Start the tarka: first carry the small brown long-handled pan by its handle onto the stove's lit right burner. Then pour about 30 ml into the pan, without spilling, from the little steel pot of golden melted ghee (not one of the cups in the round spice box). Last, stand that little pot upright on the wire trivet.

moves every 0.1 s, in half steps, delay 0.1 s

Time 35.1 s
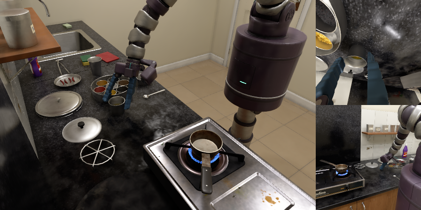C536 R468649453479590461595510471086e520531488

R495502497
hold
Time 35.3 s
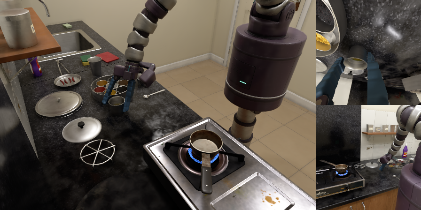C536 R466651452479590462595511472083e519533486

R502498500
hold
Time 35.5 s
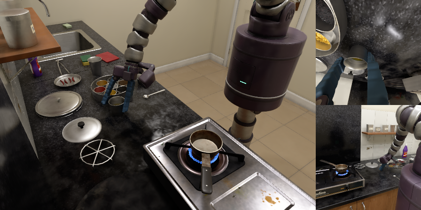C536 R466651452478590462595511471083e519533486

hold
R502496500500500500460
R502496500500500500460
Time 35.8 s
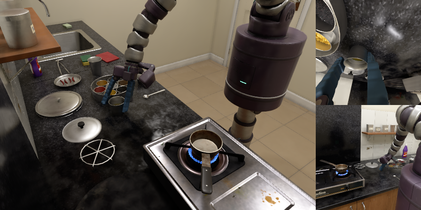C536 R466651452478590462595511471083e519533486

R502496500500500500460
R504498499500500500490
